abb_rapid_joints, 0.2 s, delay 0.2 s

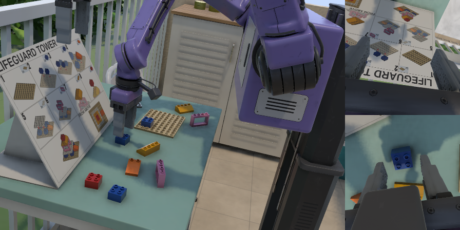R joints 119 -4 47 97 -42 -55 105, 418 38 46, 0 0 -100, -25 -97 0, 53. L joints 157 8 18 88 10 -87 44, 521 182 324, 0 0 -100, 0 100 0, 94. Torso joints 689. Base. Camera 233 955 515, 5 -91 -40, -98 -12 14
T_ROB_R: MoveAbsJ [119.1,-3.9,46.8,97.0,-41.6,-55.3,104.6], vmax, fine, tool0;
T_ROB_R: g_MoveTo 53.4;
T_ROB_L: MoveAbsJ [157.3,8.5,18.5,87.7,10.3,-87.2,44.2], vmax, fine, tool0;
T_ROB_L: g_MoveTo 94.0;
Set_torso [689.2];
Set_base [0.0,0.0,0.0];

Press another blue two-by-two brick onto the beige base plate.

T_ROB_R: MoveAbsJ [116.1,-5.6,44.7,95.6,-44.8,-52.2,104.7], vmax, fine, tool0;
T_ROB_L: MoveAbsJ [157.3,8.5,18.5,87.8,10.2,-87.1,44.2], vmax, fine, tool0;
Set_base [0.1,0.0,0.0];
